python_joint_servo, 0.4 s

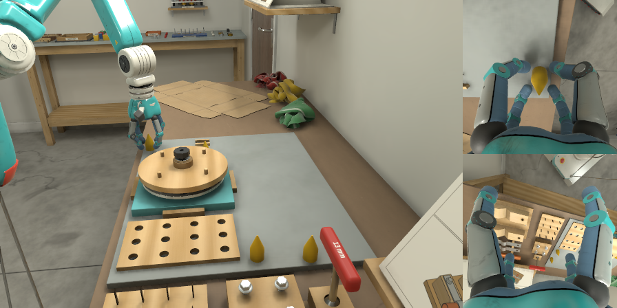R joints 116 50 -77 96 121 -97 -17, 404 -111 321, 0 0 -100, 0 100 0, 126, tips 0 -73 123, 72 0 123, 0 72 123, -72 0 123. L joints 18 131 -65 137 -86 33 -86, 178 513 34, 1 1 -100, -26 -97 -1, 38, tips 0 26 123, 26 0 123, 0 -26 123, -26 0 123. Torso joints 444. Base. Camera 732 -188 425, -37 82 -45, 92 40 -2
right.servo_j([2.023, 0.870, -1.339, 1.672, 2.107, -1.686, -0.303])
right.gripper.move(0.126)
right.move_thumb(0.000, -0.073, 0.123)
right.move_index(0.072, 0.000, 0.123)
right.move_middle(0.000, 0.072, 0.123)
right.move_ring(-0.072, 0.000, 0.123)
left.servo_j([0.312, 2.293, -1.138, 2.386, -1.492, 0.575, -1.499])
left.gripper.move(0.038)
left.move_thumb(0.000, 0.026, 0.123)
left.move_index(0.026, 0.000, 0.123)
left.move_middle(0.000, -0.026, 0.123)
left.move_ring(-0.026, 0.000, 0.123)
torso.move(0.444)
base.move(0.000, 0.000, 0.000)

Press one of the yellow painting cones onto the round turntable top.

left.servo_j([0.311, 2.292, -1.140, 2.385, -1.493, 0.573, -1.501])
left.gripper.move(0.024)
left.move_thumb(0.000, 0.019, 0.123)
left.move_index(0.019, 0.000, 0.124)
left.move_middle(0.000, -0.019, 0.123)
left.move_ring(-0.021, 0.000, 0.123)
